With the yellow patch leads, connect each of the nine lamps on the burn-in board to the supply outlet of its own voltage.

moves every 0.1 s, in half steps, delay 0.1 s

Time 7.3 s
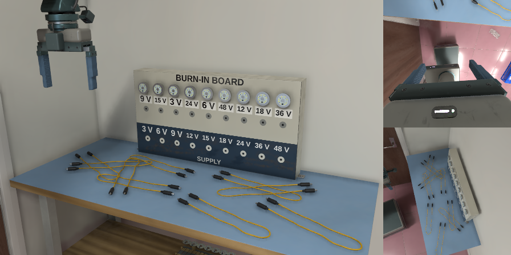C518 R430548463500600500595500468110e393503385

hold
B503500495
B512500483
B524499466
R504502505 B534498450
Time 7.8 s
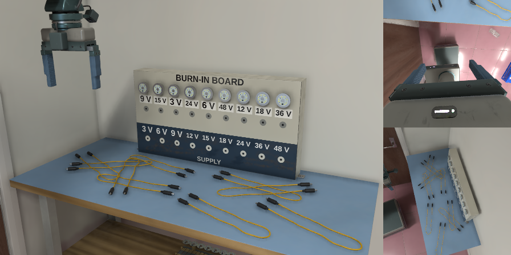C518 R434547464500600501594500465110e394503386

B541498440
R503500499 B546497435
B548497433
B546497435
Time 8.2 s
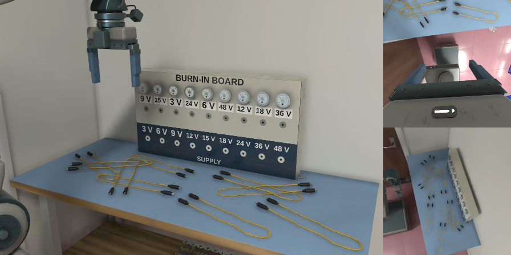C518 R458548472500600500586500448110e403503401

B540498444
B532498455
B523499469
B512500486
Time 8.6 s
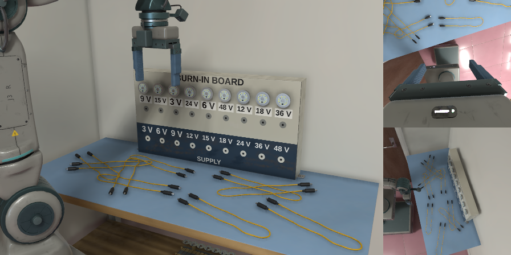C518 R480548475500600500576500435110e416503415

R496498500
hold
hold
hold
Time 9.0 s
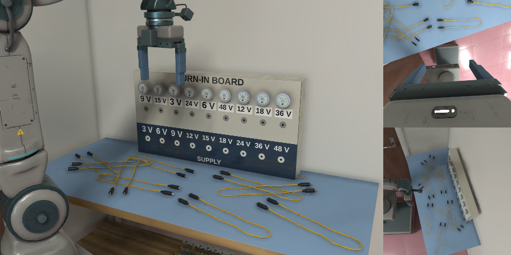C518 R482548475500600501576500434110e418503417

hold
R511506522507498495460 B500500500
R524512546514494487460
R533518566520490483460
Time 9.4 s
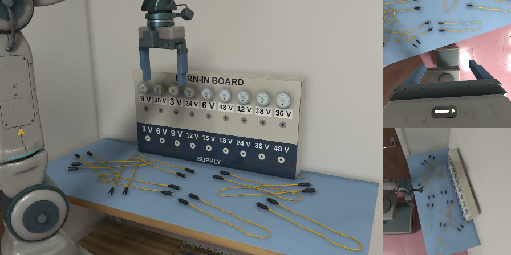C518 R484549478503600504576500435110e418502417

R540522576525490481500
R544524581529490479500
R543522583529488479460
R541520582529488479460
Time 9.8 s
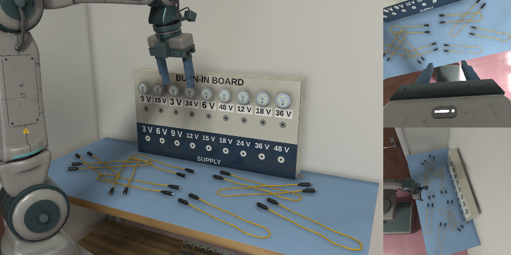C518 R492553495516596523581500442070e421502420

R543522583530488481460
R542522580531488482486
R541522577531490482500
R534518565526492484500
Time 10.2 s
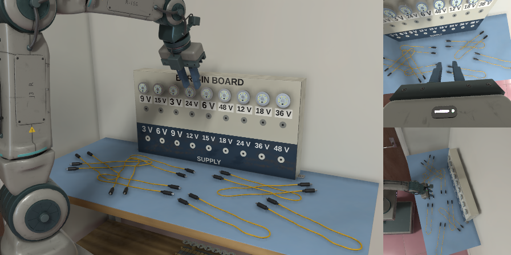C518 R501558513526586544586500449026e426503423

R527512552520494488500
R517508533513496493500
R508504515506498496500
R503502504
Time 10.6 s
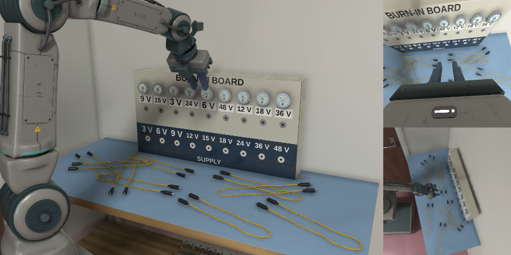C518 R507560523530578555588500453026e430503427

hold
R502500501
hold
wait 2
R505522512502490501509
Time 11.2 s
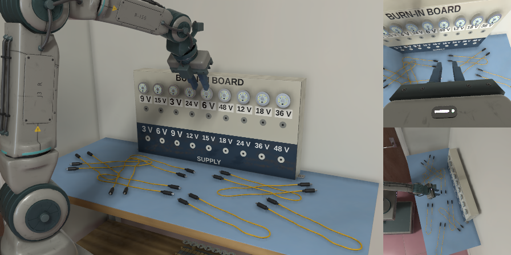C518 R507560523530577556588500453026e430503427

R511546523500480500500
R517570529500472500500
R515584528500466500500
R513594522500464500500
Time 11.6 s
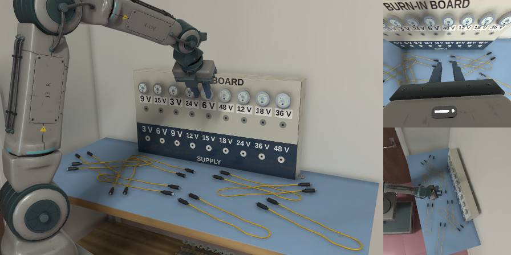C518 R509569527522577560594500465026e436505431

R515598519500464500500
R515594519502464501500
R518590523502464501500
R524584528500464500500
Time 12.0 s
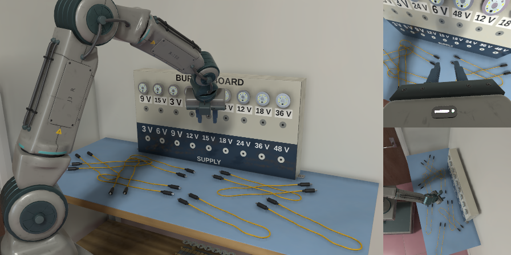C518 R512590532505577563600500492035e453510438

R529578535500464500500
R531574541502464501500
R533570546502464501500
R537568550503466499500
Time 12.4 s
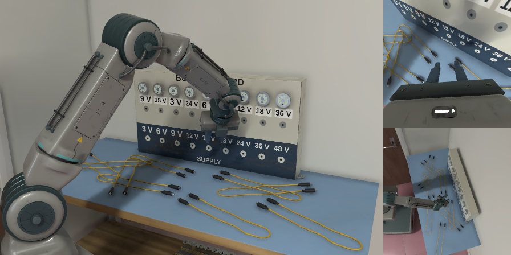C518 R518608540487577562598500520035e473523446

R537568550503468499500
R529564540500474500500
R519552528500484500500
R509532513
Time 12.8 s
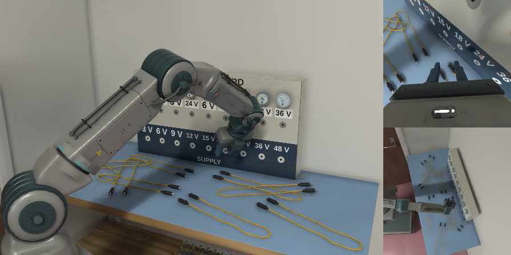C518 R526623550472577558590500543035e488543457

R503516504501498498500
R500506500
hold
hold
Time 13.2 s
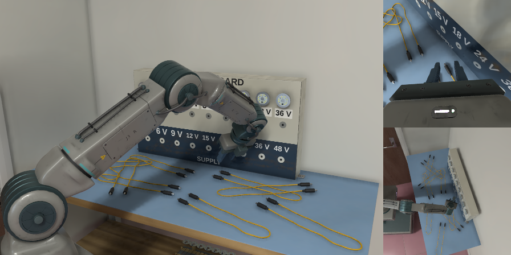C518 R527628552471577557589500546035e490548459

hold
hold
R498506499500494500497
R498512499502488501500
R500522500502484501500
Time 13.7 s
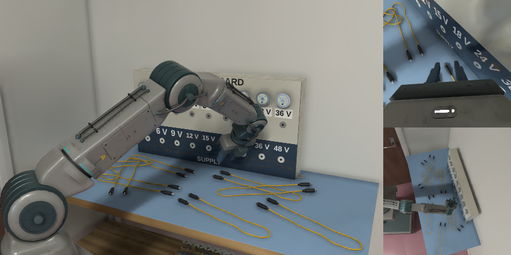C518 R527628552470577557588500547032e491548459

R500530500500484500500
R498538499500486500500
R498540499500490500500
R500534500
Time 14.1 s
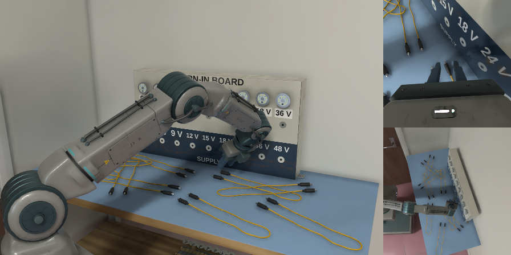C518 R526635552463576553582500557032e494555461

R499526502
R500512500
hold
hold
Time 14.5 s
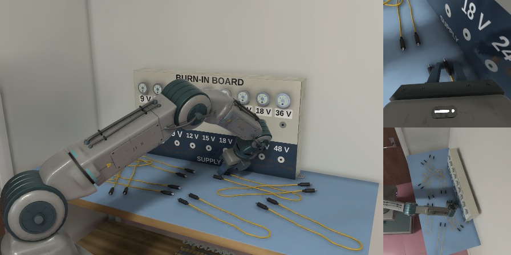C518 R526640552462576552581500559032e495559462

R500500500500500500468
hold
hold
hold
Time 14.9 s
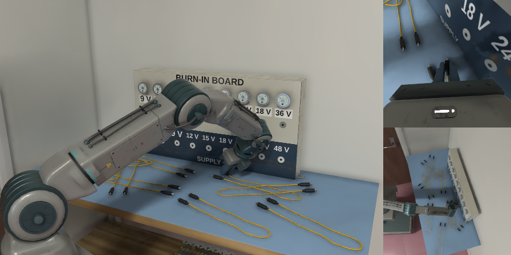C518 R527640552462576552581500559011e495559462

hold
hold
R498476499500504500500
R496452495500508500500
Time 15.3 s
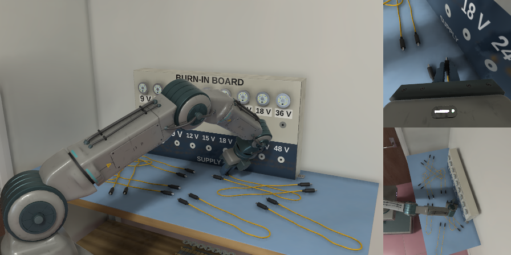C518 R526640552462576552581500559011e495559462

R492452489500520500500
R487468486497532501500
R487480486498536499500
R488486492500538500500
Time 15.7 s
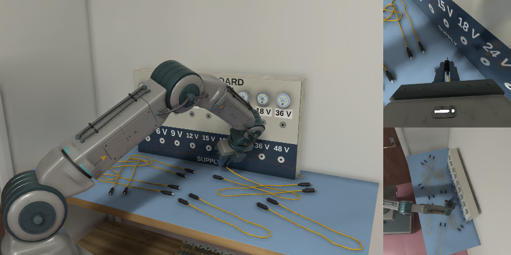C518 R524631550472577558590500543011e491547457

R492490498500538500500
R495490504498538499500
R498488508498538499500
R499488511500538500500
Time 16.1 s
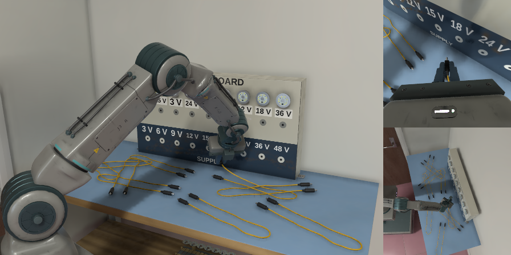C518 R523629550491577563599500515011e484537454

R499488511500538500500
R498488508500538500500
R495490504500538500500
R494494499500538500500
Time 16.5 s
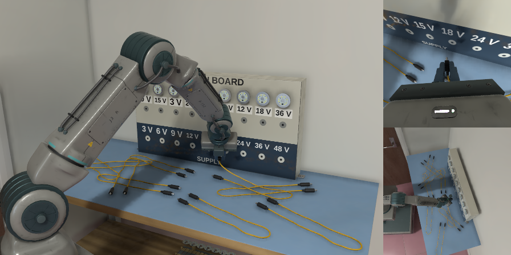C518 R523626552509577563599500486011e477531456

R492496498500538500500
R494498499500536500500
R500498509498528499500
R508500520498520499500
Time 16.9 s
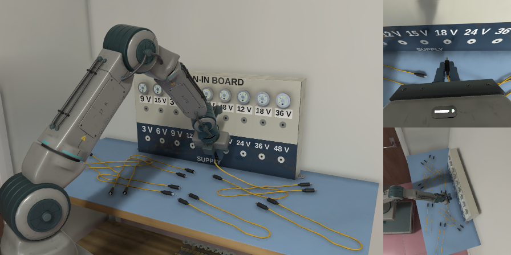C518 R522625551526577559591501459011e467527461

R510500521
R506500514501504498500
hold
R501500503
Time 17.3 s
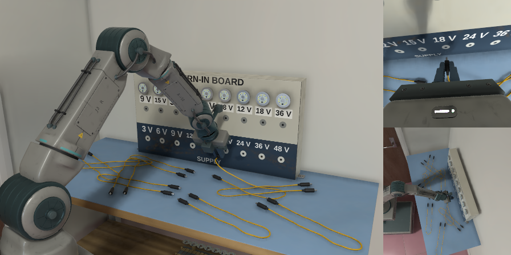C518 R523625555530576557588500453011e461528468

hold
R500500500
hold
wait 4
R510500516496498503500
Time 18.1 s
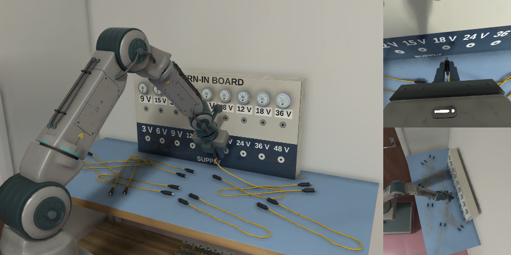C518 R523625555530576557588500453011e461528468

R519500530494498504500
R516502531
R511500522
R511498519
